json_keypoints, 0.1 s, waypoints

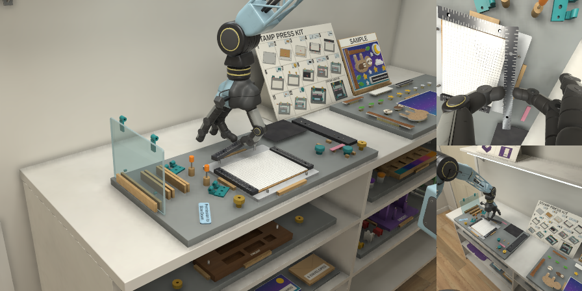R 719 298 920, -5 -2 -100, 86 51 -6, 12, tips 0 -20 158, 30 106 171, 0 16 160, -30 106 171. Base. Camera -283 802 1439, 83 -37 -43, -39 -92 3
{"arm": {"points": [725.0, 300.8, 1039.7, 705.0, 289.7, 920.8, 732.7, 306.0, 919.0], "thumb": [0.0, -19.6, 157.8], "index": [30.3, 106.4, 170.8], "middle": [0.0, 16.0, 159.7], "ring": [-30.3, 105.9, 170.8]}, "base": [0.0, 0.0, 0.000]}

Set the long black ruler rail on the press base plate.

{"arm": {"points": [645.6, 279.6, 1041.6, 635.9, 264.6, 922.5, 645.5, 282.1, 921.2], "thumb": [0.0, -17.2, 156.3], "index": [30.3, 106.2, 170.9], "middle": [0.0, 12.6, 157.6], "ring": [-30.3, 105.5, 171.0]}, "base": [-0.9, 0.0, 0.000]}
